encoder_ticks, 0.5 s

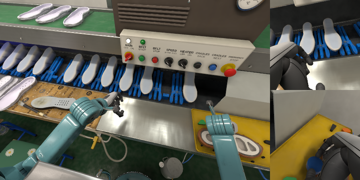R joints 9 11 -11 115 -29 -99 100, 453 -328 44, 37 2 -93, 3 -100 -1, 18, tips 17 23 107, 17 69 108, 6 45 63. L joints 5 23 -22 134 8 -77 63, 426 134 110, 15 -48 -87, -95 -31 0, 31, tips 16 -15 107, 16 -78 108, 7 -43 74. Torso joints 289. Base. Head 12 50. Camera 150 16 587, 63 13 -77, 21 -98 0
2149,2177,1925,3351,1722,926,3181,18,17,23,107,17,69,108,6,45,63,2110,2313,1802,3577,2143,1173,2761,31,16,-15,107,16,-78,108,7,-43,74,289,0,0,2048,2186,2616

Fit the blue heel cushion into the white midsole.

2044,2143,1888,3452,1664,900,3213,3,17,26,105,17,63,106,6,45,62,2110,2313,1802,3577,2143,1172,2761,31,16,-15,107,16,-78,108,7,-44,73,289,0,0,2048,2185,2616
